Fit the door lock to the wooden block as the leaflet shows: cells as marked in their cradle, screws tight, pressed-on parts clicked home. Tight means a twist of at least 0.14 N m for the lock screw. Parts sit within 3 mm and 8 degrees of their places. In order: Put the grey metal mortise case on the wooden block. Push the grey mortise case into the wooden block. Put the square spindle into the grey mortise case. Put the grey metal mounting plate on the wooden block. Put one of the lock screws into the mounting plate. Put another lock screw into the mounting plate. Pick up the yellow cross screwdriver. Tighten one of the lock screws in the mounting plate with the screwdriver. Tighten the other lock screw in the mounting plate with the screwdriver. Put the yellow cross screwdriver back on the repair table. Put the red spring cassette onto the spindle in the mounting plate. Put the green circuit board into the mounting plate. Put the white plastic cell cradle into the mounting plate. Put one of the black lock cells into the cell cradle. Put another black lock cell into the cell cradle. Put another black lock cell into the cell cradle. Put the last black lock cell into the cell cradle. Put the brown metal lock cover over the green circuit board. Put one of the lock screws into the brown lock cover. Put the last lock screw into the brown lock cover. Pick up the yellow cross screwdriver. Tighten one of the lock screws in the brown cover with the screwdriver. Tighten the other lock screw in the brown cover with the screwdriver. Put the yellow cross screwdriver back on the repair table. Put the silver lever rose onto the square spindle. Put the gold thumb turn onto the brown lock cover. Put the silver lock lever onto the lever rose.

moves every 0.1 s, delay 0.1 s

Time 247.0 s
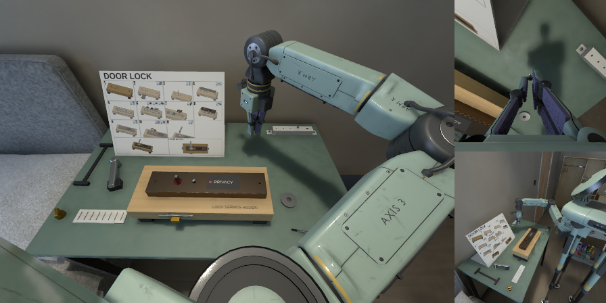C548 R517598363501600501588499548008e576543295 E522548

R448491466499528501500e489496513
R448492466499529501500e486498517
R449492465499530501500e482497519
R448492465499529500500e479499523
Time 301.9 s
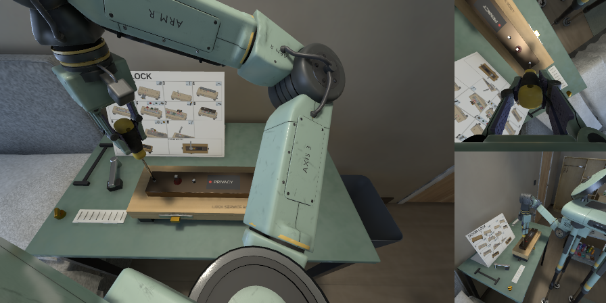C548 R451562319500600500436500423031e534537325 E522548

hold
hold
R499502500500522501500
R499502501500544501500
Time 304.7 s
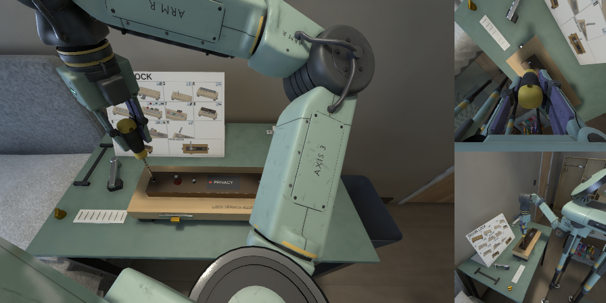C548 R452563319500600499571500570031e538529319 E522548

R500502500501529500500e500501501
R500502501501529500500e499504503
R501502501501529500500e500503502
R501502500501529500500e502498498
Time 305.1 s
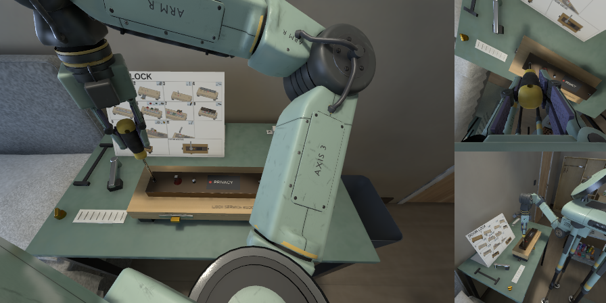C548 R452563319500600500594500534031e538530320 E522548

R500502500501529500500e500499499
R500502500500528499500e500499499
R500502501500529499500e500497498
R500502500500529500500e500500500
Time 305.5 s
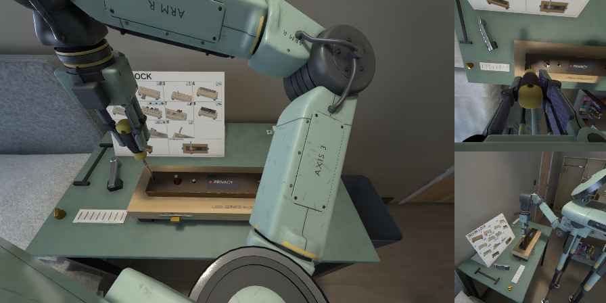C548 R452563319500600500600500494031e538529319 E522548

R500502500500529500500e500502502
R500502500500529500500e499504503
R500502500500529500500
R500502500500527500500e501498498
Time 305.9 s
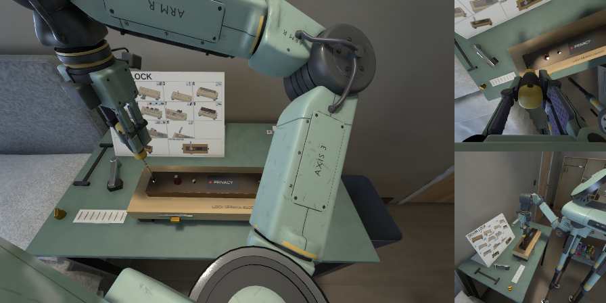C548 R452563319500600500588500453031e538529319 E522548

R500502500500517500500
hold
hold
R500499500500501500500
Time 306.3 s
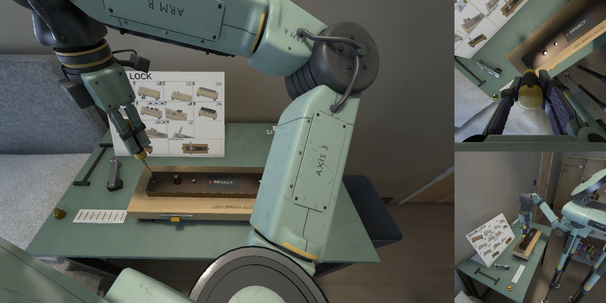C548 R452563319500600500578500437031e538529319 E522548

R500496500500497500500
R500495501500477500500e493513511
R500497501500455500500e488525520
R500500501500446499500e489524518
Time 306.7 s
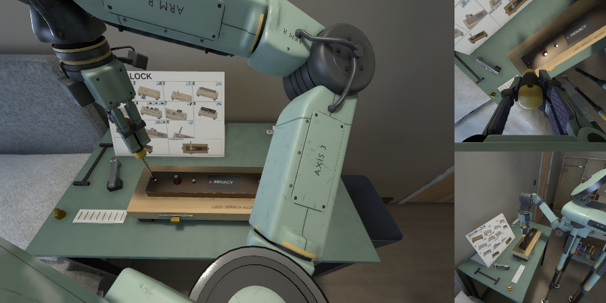C548 R452561319500600500591500458031e535534323 E522548

R500500501501444500500e494511508
R500500500501443500500e498505503
R500500501500443500500e499501501
R500500501500443500500e500499499
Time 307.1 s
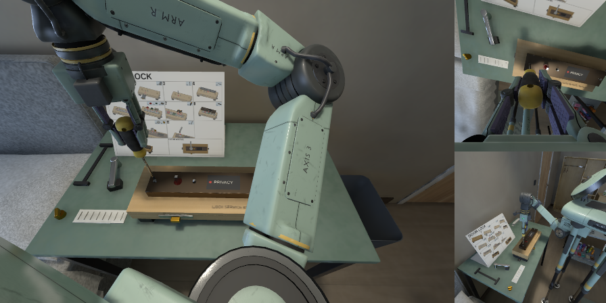C548 R452562319500600501587500549031e534538325 E522548

R499500501500444500500e501497498
R499500500500444500500e498501501
R499500500500443500500e498503502
R499500500500442500500e499500500
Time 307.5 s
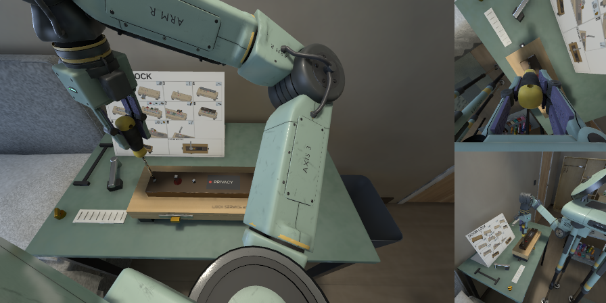C548 R451561320500600500520500598031e533538326 E522548

R499499500500443500500e501496498
R499499500500444500500e498500501
R500500500501444500500e499503502
R500500499500443500500e500500500
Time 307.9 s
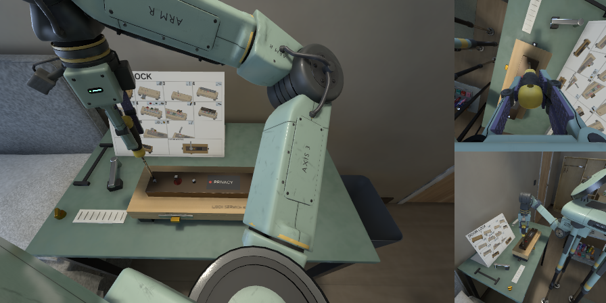C548 R451562320499600501439499579031e533538326 E522548

R500500499500443500500e500498499
R499500499500443500500e499499500
R499500499500444500500e499499500
R500500499500444500500e500498499
